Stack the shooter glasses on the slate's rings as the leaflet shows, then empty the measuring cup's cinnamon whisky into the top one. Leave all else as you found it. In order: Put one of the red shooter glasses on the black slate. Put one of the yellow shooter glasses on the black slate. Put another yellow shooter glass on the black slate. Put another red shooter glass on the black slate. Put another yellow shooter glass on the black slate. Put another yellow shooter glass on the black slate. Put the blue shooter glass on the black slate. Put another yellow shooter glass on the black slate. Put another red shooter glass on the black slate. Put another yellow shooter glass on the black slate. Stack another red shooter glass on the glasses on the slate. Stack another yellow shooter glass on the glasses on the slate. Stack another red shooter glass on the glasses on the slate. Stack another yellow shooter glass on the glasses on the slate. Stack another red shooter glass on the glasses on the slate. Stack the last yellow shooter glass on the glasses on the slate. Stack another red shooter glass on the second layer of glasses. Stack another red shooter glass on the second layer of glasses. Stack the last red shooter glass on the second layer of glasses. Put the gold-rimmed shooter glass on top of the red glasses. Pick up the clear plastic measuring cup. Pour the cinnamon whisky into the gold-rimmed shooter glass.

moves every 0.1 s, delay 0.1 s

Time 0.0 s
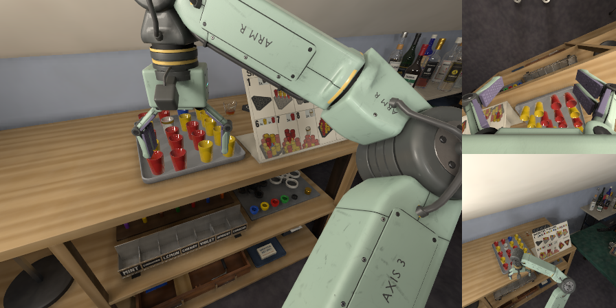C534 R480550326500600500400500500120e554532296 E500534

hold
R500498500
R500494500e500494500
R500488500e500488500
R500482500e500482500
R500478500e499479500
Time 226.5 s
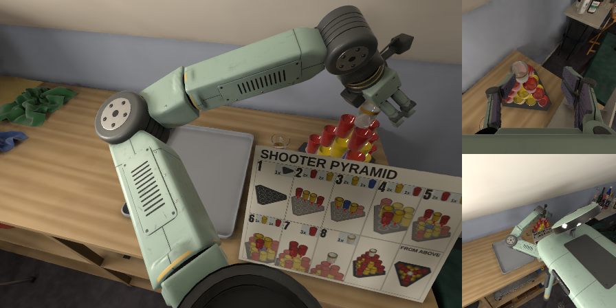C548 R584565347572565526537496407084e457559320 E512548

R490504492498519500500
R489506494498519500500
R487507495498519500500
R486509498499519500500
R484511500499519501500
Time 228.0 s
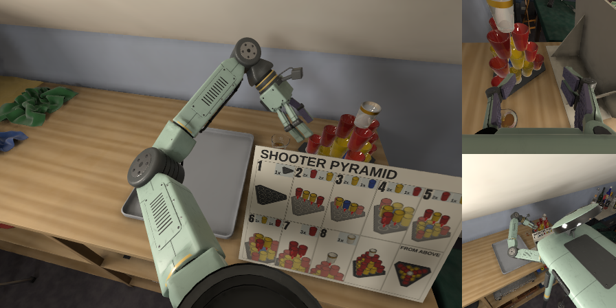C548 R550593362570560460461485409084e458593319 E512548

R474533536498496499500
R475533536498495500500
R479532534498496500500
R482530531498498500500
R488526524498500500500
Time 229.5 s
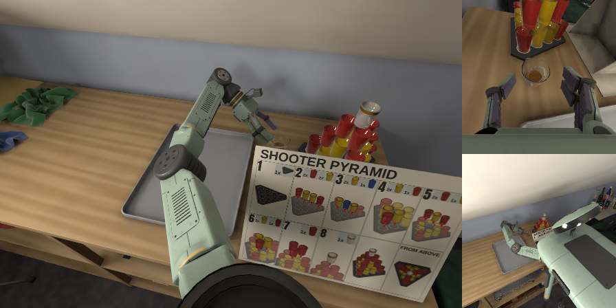C548 R535623386573554458463479410084e470597324 E512548

R515522492
R510517494
R505509497
hold
hold
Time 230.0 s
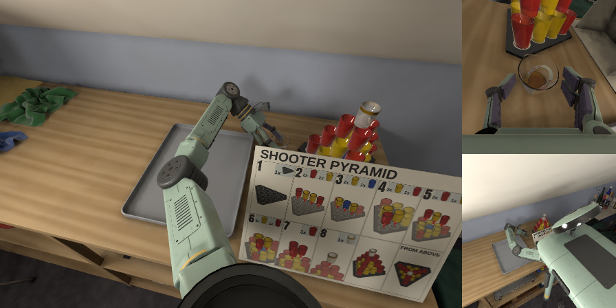C548 R541633383573554458463479410084e471603322 E512548

hold
R500500500500500500470
hold
hold
hold
hold
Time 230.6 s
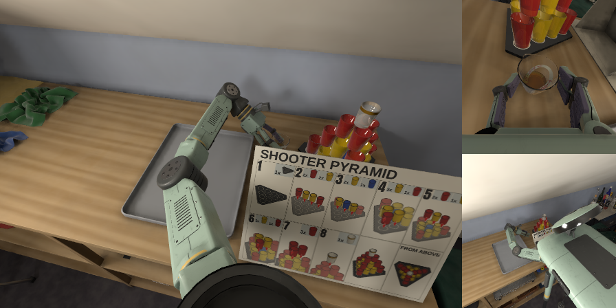C548 R541633383573554458463479410070e471603322 E512548

hold
hold
R500500500500500500491
R500496500
R501490499500498500500
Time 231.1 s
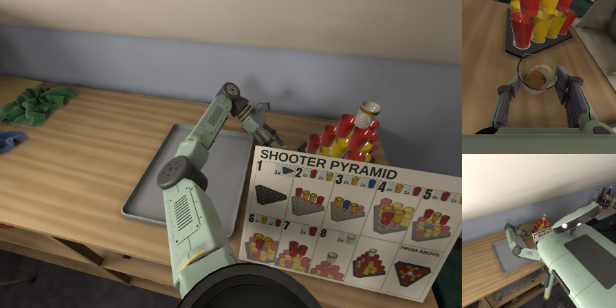C548 R541633383573554458463479410060e471603322 E512548

R501483497500497500500
R502478495500496500500
R503472493500495500500
R504468490500494500500
R506464487500493500500
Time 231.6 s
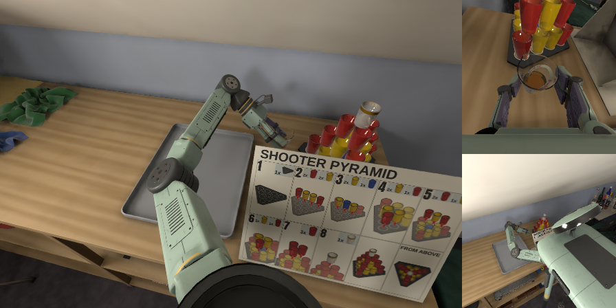C548 R543623381575555462468479407060e465602320 E512548

R508461485500492499500
R509458483500491499500
R510457481500490499500
R513456479499490499500
R514458479499490499500
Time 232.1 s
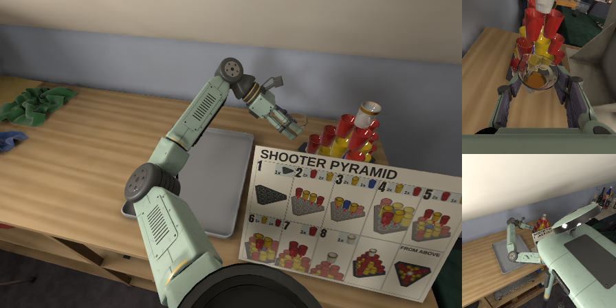C548 R547603373580555475484480403060e455600315 E512548

R516460479500490500500
R517461478500489500500
R520463477500488499500
R523464476500487499500
R527469475500487499500
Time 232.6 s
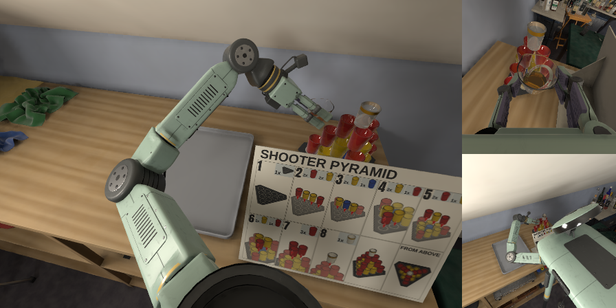C548 R556582361583555491503480402060e448593312 E512548

R531475475500486499500
R535484477500486499500
R535494480500486499500
R532502484500488499500
R528507487500490500500
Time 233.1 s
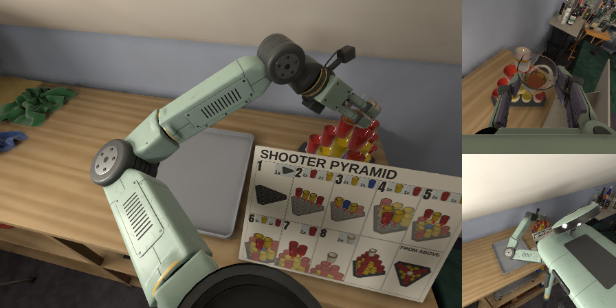C548 R574571348583555515530480407060e447580314 E512548

R523508489500492500500
R518507490500493500500
R511504493500495500500
R505502496
hold
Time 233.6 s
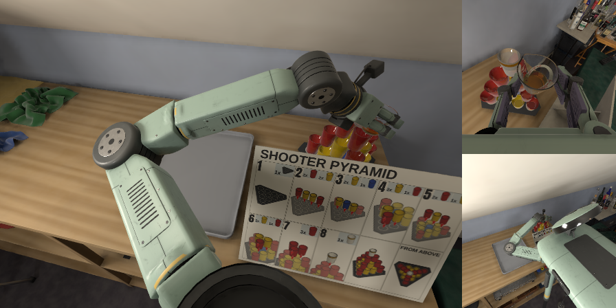C548 R584574343580555525542480411060e450572317 E512548

hold
hold
R503499500497496501500
R506498500494492501500
R508497501494490502500
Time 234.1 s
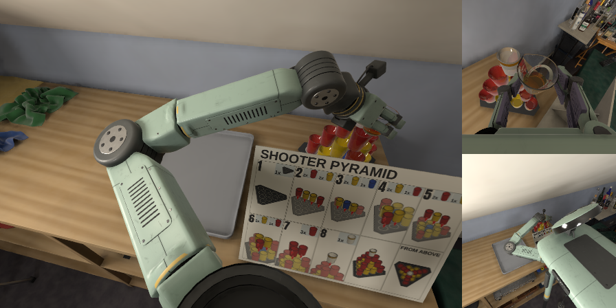C548 R585574343579556526545477414060e451571317 E512548

R507498502494490502500
R508498502493490502500
R508498503493490502500
R508497504493490501500
R507497504492489501500
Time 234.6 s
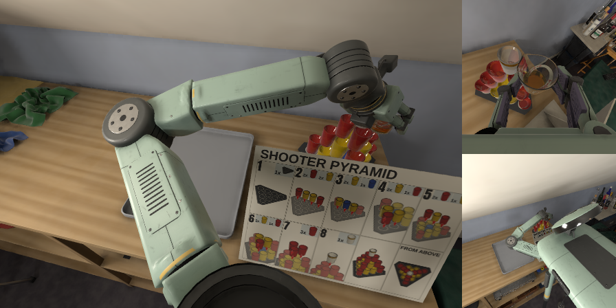C548 R589573344571562533560469426060e458562321 E512548

R507497504492489500500
R508497504492489501500
R508498505492489500500
R507498505491489500500
R506498505491489499500
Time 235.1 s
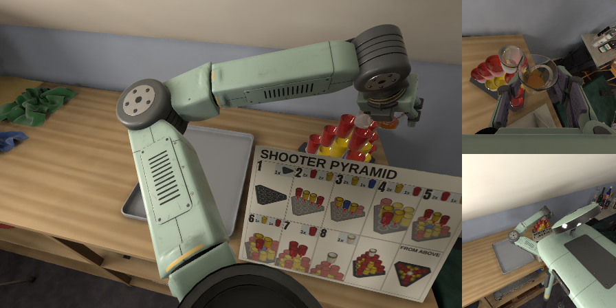C548 R593571346564568536574460446060e466555324 E512548

R506497504492490499500
R505497505492489499500
R505498504491490498500
R505498505491490498500
R505498505492490498500
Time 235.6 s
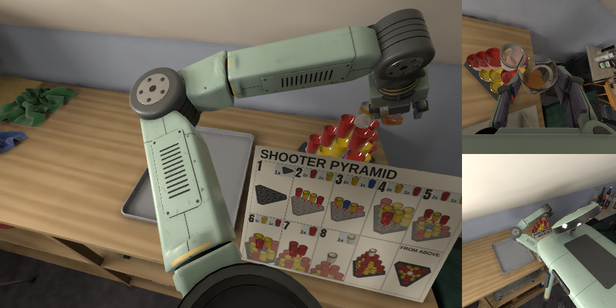C548 R596570349559572537581451468060e472550326 E512548

R504497505492490497500
R503498504492491497500
R502498504492492497500
R503499504492491497500
R503498505491490496500
